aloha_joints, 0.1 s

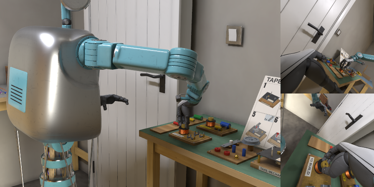R joints 95 66 -111 100 113 -38 -49, 465 -281 872, 0 -1 -100, 41 91 -1, 14, tips 10 31 123, 25 58 125, 5 61 125. L joints 17 55 -55 109 7 24 106, 362 85 901, -14 -98 -14, -97 17 -20, 96, tips 15 12 123, 21 -106 124, 4 -106 125. Torso joints 300. Base. Camera -603 -1310 1342, 61 76 -22, 78 -62 0
[0.294, 0.964, -0.957, 1.906, 0.127, 0.425, 1.856, 1.00, 0.015, 0.012, 0.123, 0.021, -0.106, 0.124, 0.004, -0.106, 0.125, 1.653, 1.155, -1.944, 1.752, 1.974, -0.655, -0.853, 0.15, 0.010, 0.031, 0.123, 0.025, 0.058, 0.125, 0.005, 0.061, 0.125, 0.300, 0.000, 0.000, 0.000]

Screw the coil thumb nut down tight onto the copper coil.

[0.295, 0.964, -0.957, 1.906, 0.127, 0.425, 1.856, 1.00, 0.015, 0.012, 0.123, 0.021, -0.106, 0.124, 0.004, -0.106, 0.125, 1.652, 1.160, -1.946, 1.756, 1.964, -0.638, -0.825, 0.00, 0.021, 0.058, 0.112, 0.021, 0.045, 0.120, 0.005, 0.046, 0.118, 0.300, 0.000, 0.000, 0.000]
